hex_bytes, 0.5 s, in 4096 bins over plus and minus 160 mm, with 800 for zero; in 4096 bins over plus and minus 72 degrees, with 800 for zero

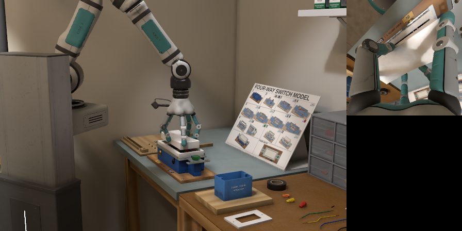R 25 415 1610, 0 100 0, 92 0 40, 76, tips 0 -46 146, 101 -33 139, 26 38 146, -26 38 146, -98 -32 140. Base. Camera 521, 0 20 98, 100 1 0

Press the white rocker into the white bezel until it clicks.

7FE8128327F37FA7F29C180080080080080080080F7FE8007EA7F880181780580D800800800
